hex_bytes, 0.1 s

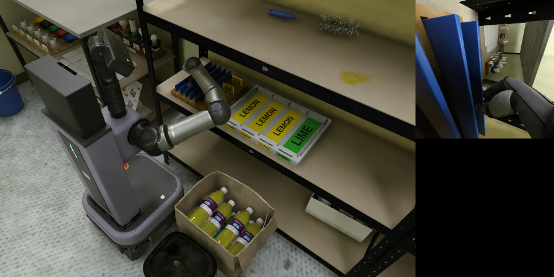R -71 868 1235, 41 77 49, -76 0 65, 1, tips 13 33 104, 18 47 106, 3 47 105, -11 41 103. Base. Camera 1521, 0 74 67, 100 0 0

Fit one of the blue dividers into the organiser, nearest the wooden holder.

79E7FF78B800800800FFF800800800800800800800800800800800800800800800
